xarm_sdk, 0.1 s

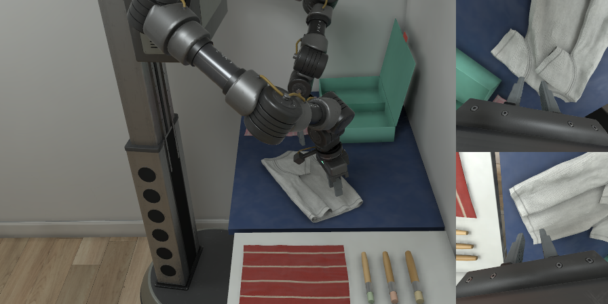R 492 -188 87, 13 8 -99, -47 88 1, 31. L 390 48 87, 9 6 -99, -82 -56 -10, 32. Base. Camera 555 -1422 1093, -23 78 -57, 97 22 -9
right.set_servo_cartesian([491.9, -188.0, 86.8, 179.3, 8.9, -152.0])
right.set_gripper_position(240)
left.set_servo_cartesian([389.6, 47.7, 86.6, -174.0, -0.2, -55.8])
left.set_gripper_position(244)
base.move(0.0, 0.0, 0.0)

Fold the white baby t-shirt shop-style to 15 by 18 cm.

right.set_servo_cartesian([498.4, -182.5, 86.7, 178.0, 8.0, -160.7])
right.set_gripper_position(263)
left.set_servo_cartesian([408.3, 53.5, 87.5, -175.2, -0.1, -55.3])
left.set_gripper_position(267)
